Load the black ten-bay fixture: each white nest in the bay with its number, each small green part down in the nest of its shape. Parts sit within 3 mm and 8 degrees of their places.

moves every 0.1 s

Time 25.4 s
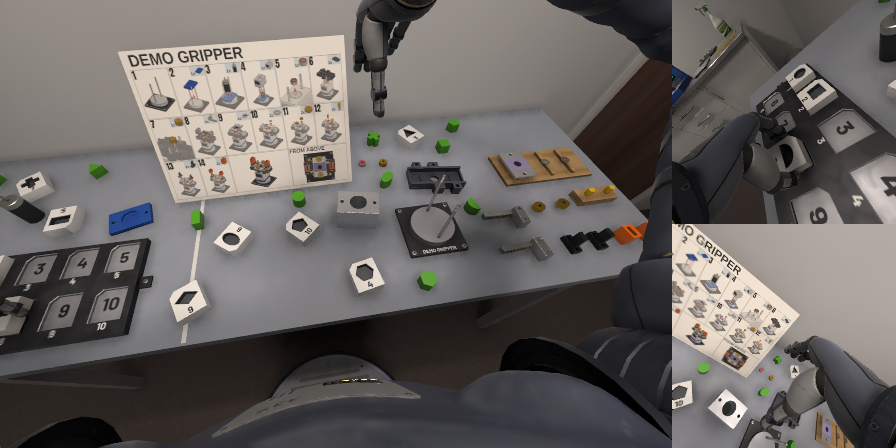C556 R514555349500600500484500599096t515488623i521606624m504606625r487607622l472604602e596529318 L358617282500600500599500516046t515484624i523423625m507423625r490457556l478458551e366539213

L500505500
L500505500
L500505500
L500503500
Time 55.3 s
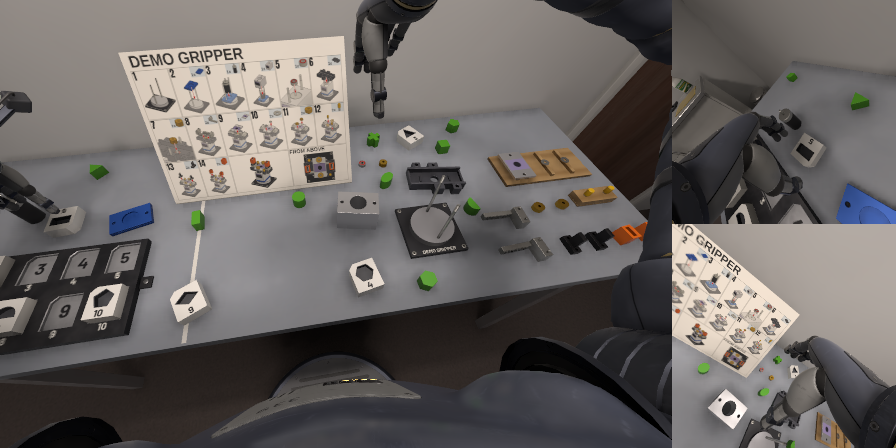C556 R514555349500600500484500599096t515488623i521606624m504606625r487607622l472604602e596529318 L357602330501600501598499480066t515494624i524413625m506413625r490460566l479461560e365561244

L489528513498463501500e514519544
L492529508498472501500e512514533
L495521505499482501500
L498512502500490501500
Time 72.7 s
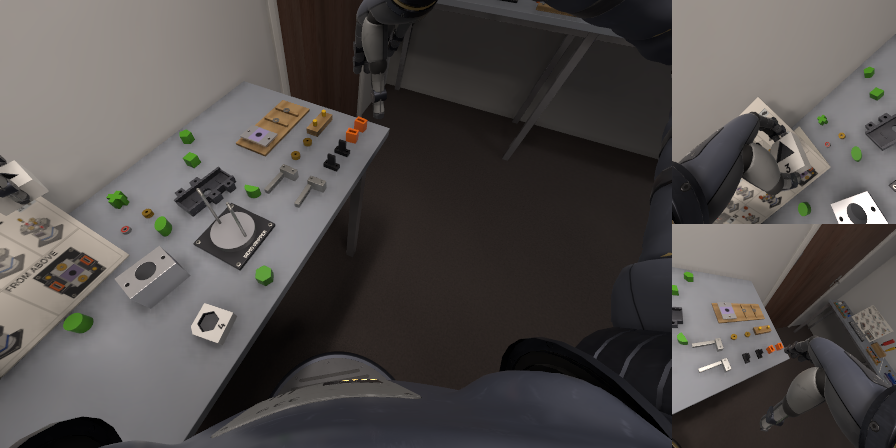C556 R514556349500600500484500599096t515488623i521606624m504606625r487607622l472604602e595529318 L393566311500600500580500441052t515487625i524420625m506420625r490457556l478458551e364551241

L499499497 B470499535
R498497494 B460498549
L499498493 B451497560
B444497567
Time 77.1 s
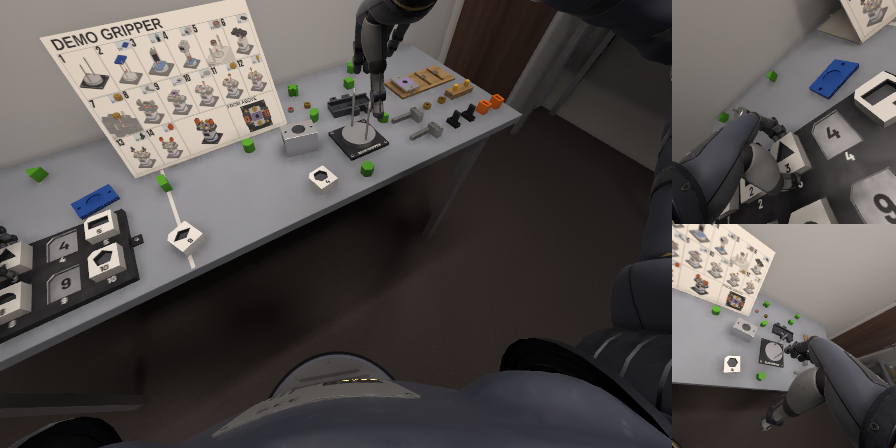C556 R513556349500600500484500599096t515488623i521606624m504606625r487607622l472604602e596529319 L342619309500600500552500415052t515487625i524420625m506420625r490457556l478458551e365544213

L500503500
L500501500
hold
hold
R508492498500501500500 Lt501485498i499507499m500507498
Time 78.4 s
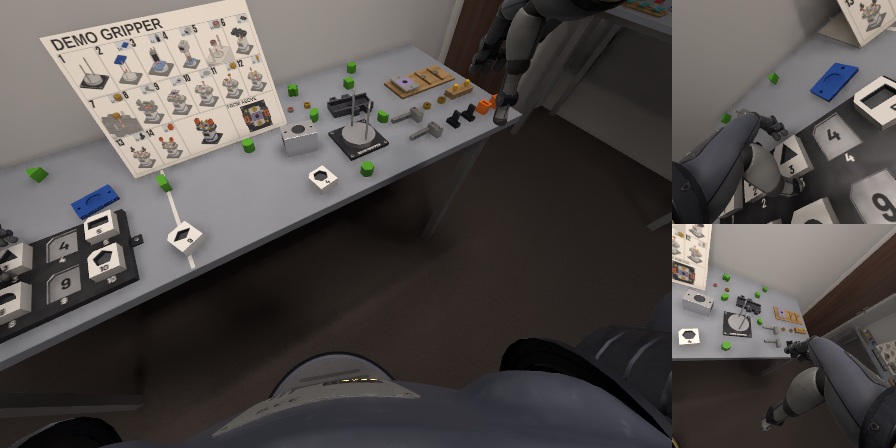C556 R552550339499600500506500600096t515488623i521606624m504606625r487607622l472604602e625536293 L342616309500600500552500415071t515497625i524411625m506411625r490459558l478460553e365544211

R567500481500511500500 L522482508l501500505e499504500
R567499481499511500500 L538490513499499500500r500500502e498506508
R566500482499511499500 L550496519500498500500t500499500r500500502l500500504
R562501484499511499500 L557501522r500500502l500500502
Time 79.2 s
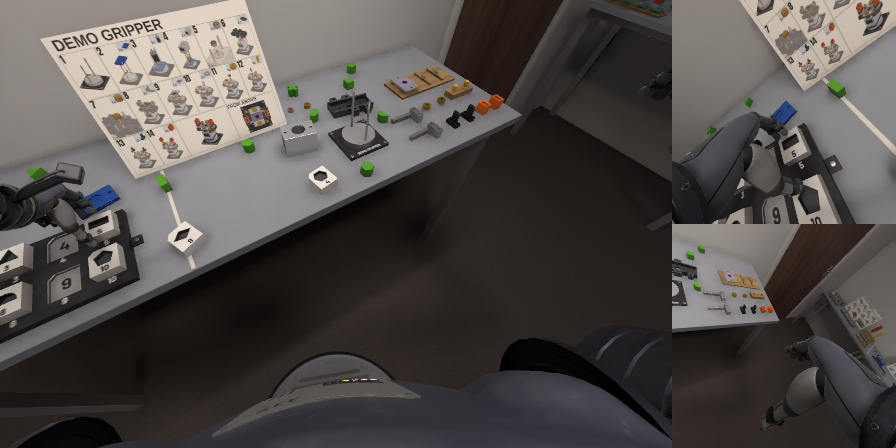C556 R603550325499600500535500594096t515488623i521606624m504606625r487607622l472604602e639550255 L383610324500600500556500417072t515497624i524410625m506410625r490460566l478461559e363555231

L561501524500498500500
L561501523500498500500
L562500523499498500500e519521564
L562500523499498500500
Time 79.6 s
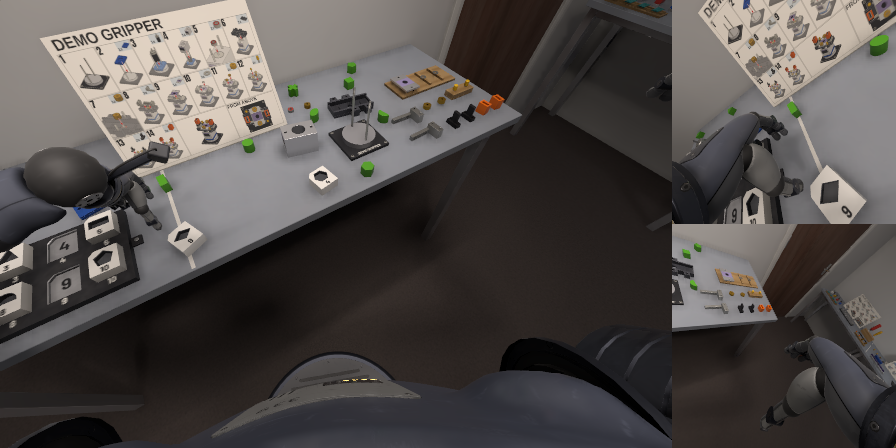C556 R604550325500600500536500593096t515488623i521606624m504606625r487607622l472604602e639551254 L410611334500600500559500419072t515497624i524410625m506410625r490460566l478461559e368565256

L562500523500498500500
L561500522500498500500
L561500522500498500500
L562500522500498500500e547509552
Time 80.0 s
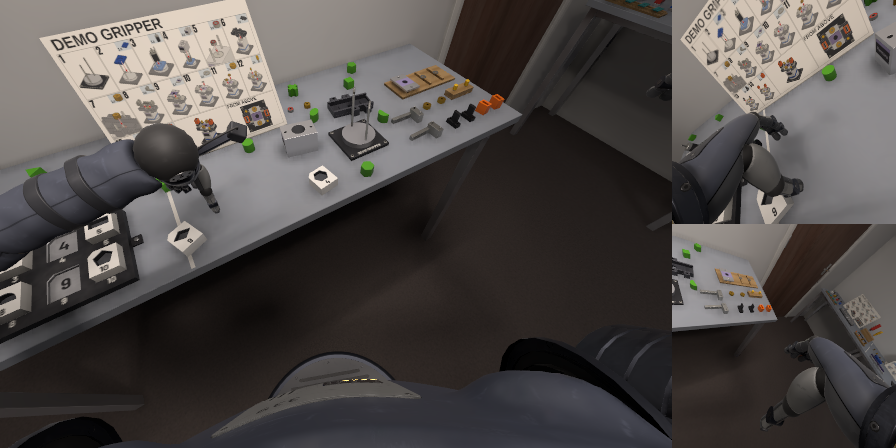C556 R604550325500600500536500593096t515488623i521606624m504606625r487607622l472604602e639551254 L436610344500600500562500421072t515497625i524410625m506410625r490460566l479461559e384573281

L562500522500498500500e551505548
L562500523500498500500e553499543
L562500523e552483540
L561500522501498500500e555478536
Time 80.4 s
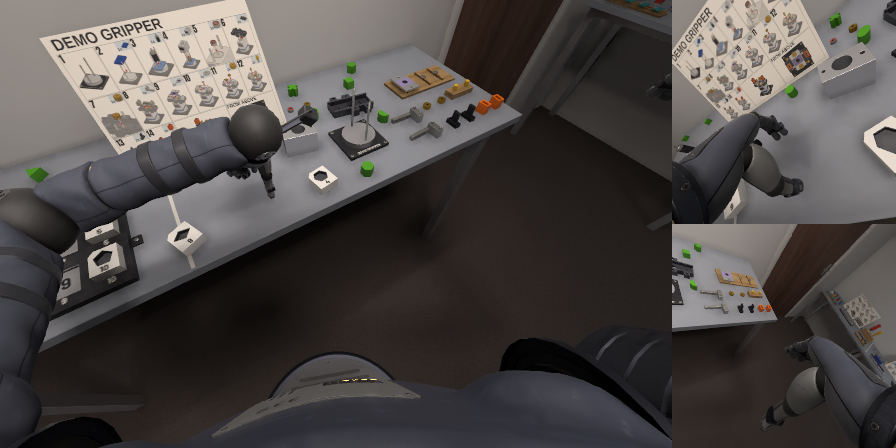C556 R604550325500600500536500593096t515488623i521606624m504606625r487607622l472604602e639551254 L460611353500600499564499423072t515497625i524410625m506410625r490460566l479461559e406571301

L560500521e557479530
L557501520500498499500e555484522
L550502519500498499500e552491515
L536507513
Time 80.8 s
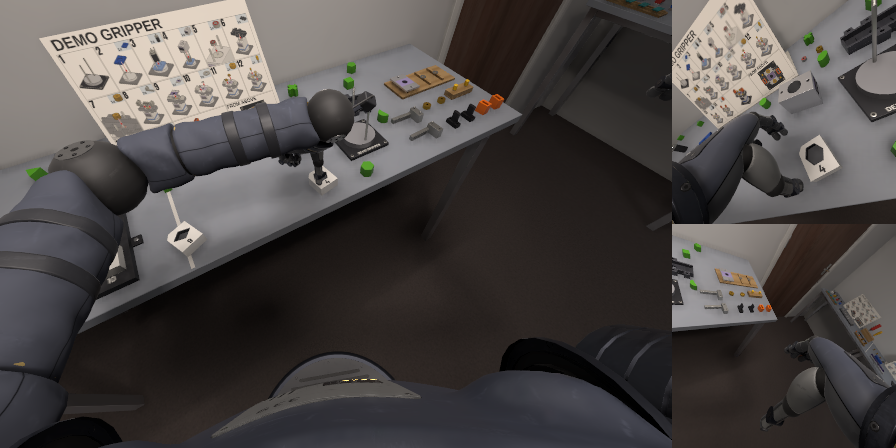C556 R604550325500600500536500593096t515488623i521606624m504606625r487607622l472604602e639551254 L487611363500600499567500425072t515497625i524410625m506410625r490460566l479461559e430564311

L522511508
L509508504
L502503501501500500500
hold
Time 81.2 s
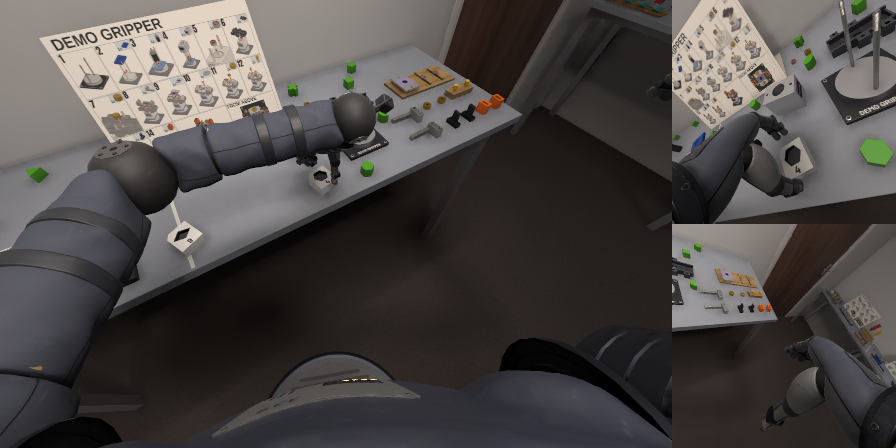C556 R604550325500600500536500593096t515488623i521606624m504606625r487607622l472604602e639551254 L493614365500600500567500426072t515497624i524410625m506410625r490460566l479461559e437565312

L500500499
hold
hold
L499500500
L499500499
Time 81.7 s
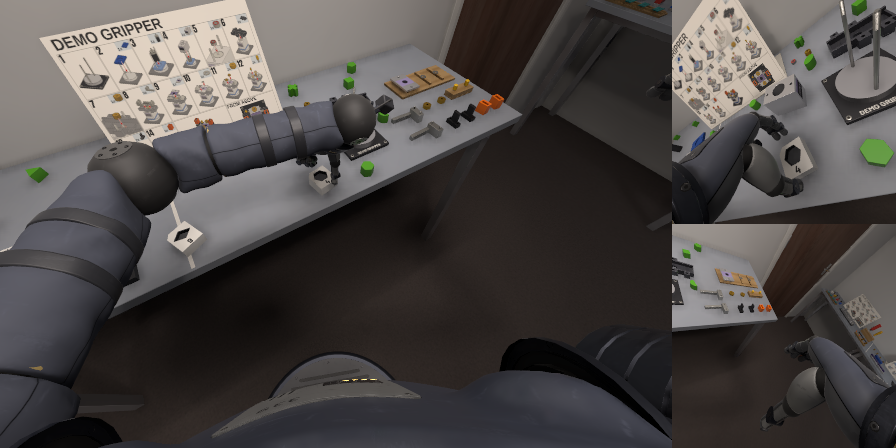C556 R604550325500600500536500593096t515488623i521606624m504606625r487607622l472604602e639551254 L493614365500600500567500426072t515497625i524410625m506410625r490460566l479461559e437565312

L499500499
hold
hold
L500508500
L500516501
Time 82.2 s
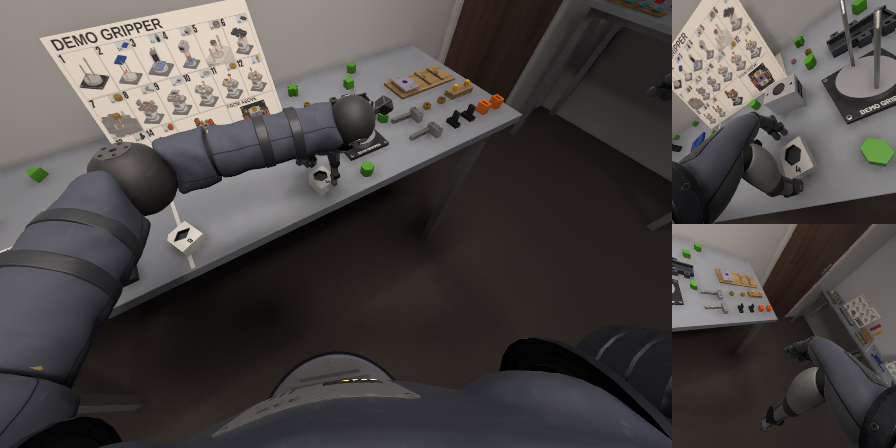C556 R604550325500600500536500593096t515488623i521606624m504606625r487607622l472604602e639551254 L493614365500600500567500426072t515497624i524410625m506410625r490460566l479461559e436566312

L501518500
L501514500
L500508500
hold
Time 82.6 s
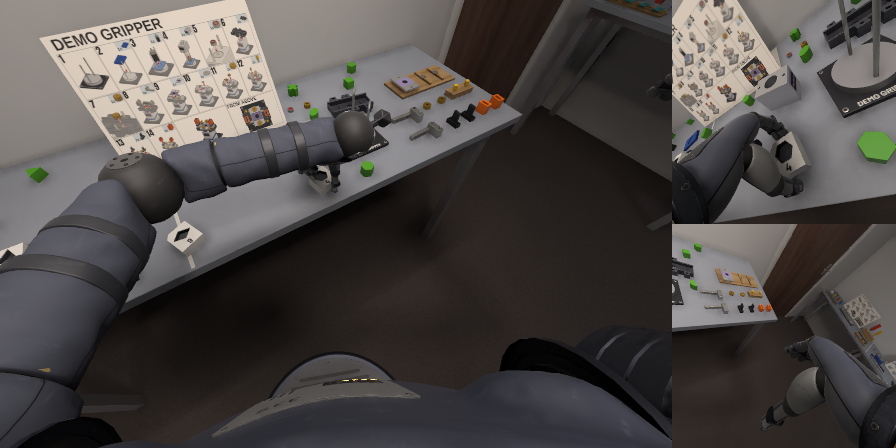C556 R604550325500600500536500593096t515488623i521606624m504606625r487607622l472604602e639551254 L493621365500600500567500426072t515497625i524410625m506410625r490460566l479461559e437569311

hold
hold
Lt500492500i500508500m500508500
L500501500t500489500i500512500m500512500
Lt500489500i500512500m500512500
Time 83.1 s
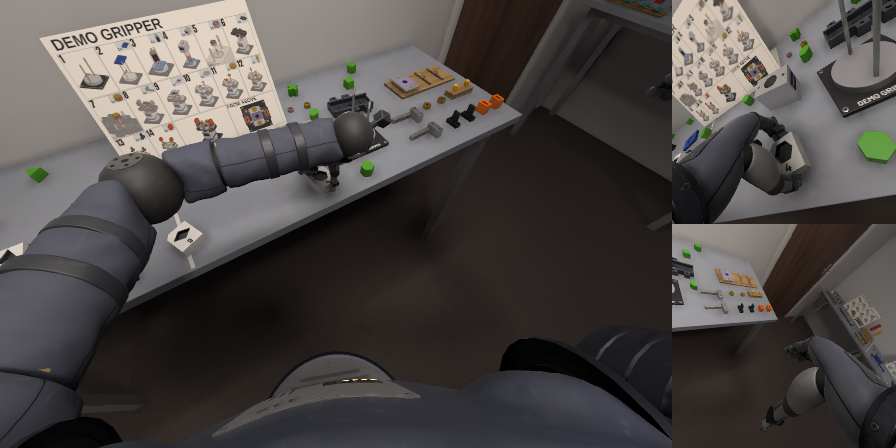C556 R604550325500600500536500593096t515488623i521606624m504606625r487607622l472604602e639551254 L493622365500600500567500426059t515490625i524417625m506417625r490460566l479461559e437570311

Lt500491500i500505500m500505500
Lt500495500i499502500m500502500
L500500499t501483498i499507499m500507498r500500497l500500498
L500499499t502472495i499513498m499513497l501500497
L498497499t502470494i499515498m499514496r500500497
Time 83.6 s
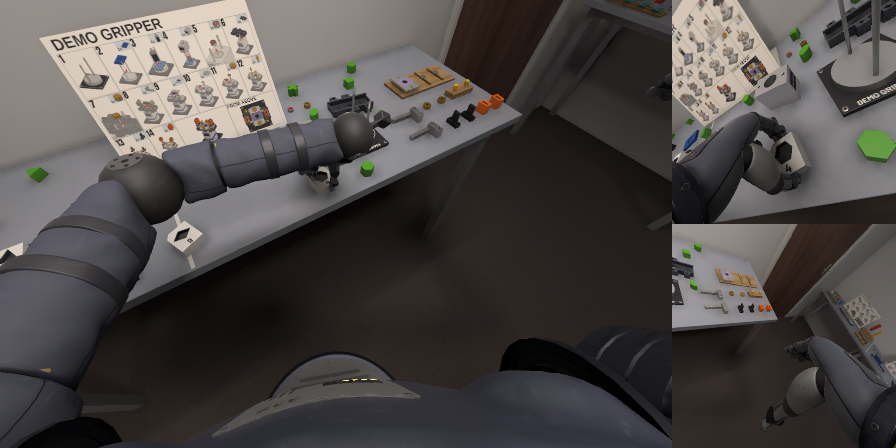C556 R604550325500600500536500593096t515488623i521606624m504606625r487607622l472604602e639551254 L493622365500600500567500426053t515487625i524420625m506420625r490460563l479461557e437570311

L493490498t502469493i499517497m499516496r500500497l501499497
L484482495m500517496r500500497
L470470490500501500500r500500497l500500498e466482498
L457462486500502500500t502469493m500516496r500500497l500500498e453471495
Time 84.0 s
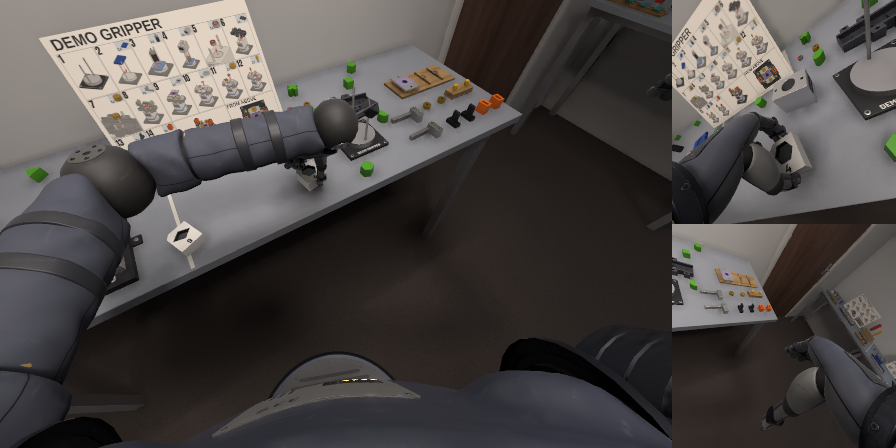C556 R604550325500600500536500593096t515488623i521606624m504606625r487607622l472604602e639551254 L484612362500600501566501425052t515488624i524421625m507420625r490460560l479460554e429566310

L446466482500502500500e443469488
L441477480499502500500r500499498l500499498e438479479
L439488479499503500500e440491472
Re500501503 L439496479499503500500t502470494i498515498m499515496r500499498l500499498e443497466
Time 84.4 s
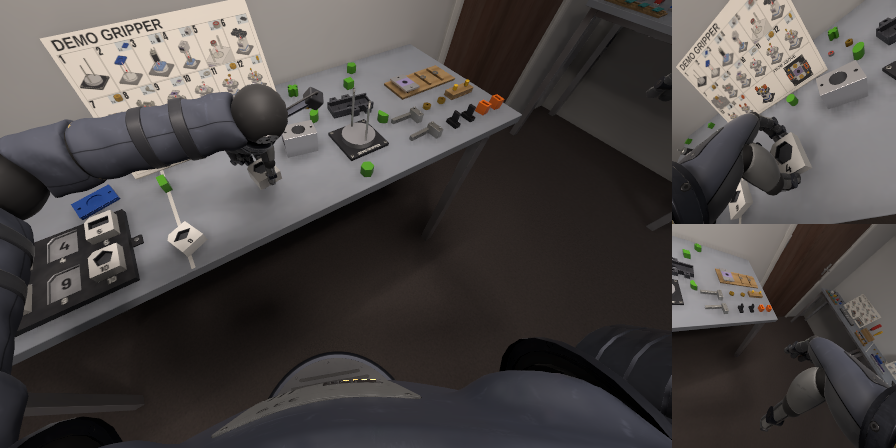C556 R604551325500600500536500593096t515488623i521606624m504606625r487607622l472604602e639551254 L459604353500600501563500422052t515488625i524421625m507420625r490459558l478459552e404557302

L439500479499502500500e445498461
L439500480499502500500e448497456
L439499480500503500500t502471494m500514496r499498499e452495451
L439499479t502472494e458496448
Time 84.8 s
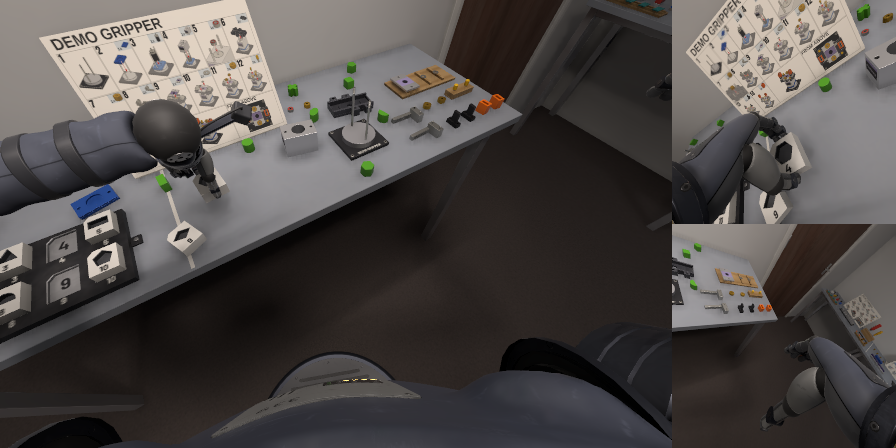C556 R604550325500600500536500593096t515488623i521606624m504606625r487607622l472604602e639551255 L433604345500600500560500420052t515488625i524420625m507420625r490458556l478459551e382556283

L440499479499502500500e462499444
L440500479499503500500
L440500479t502471494
L440499480500502501500
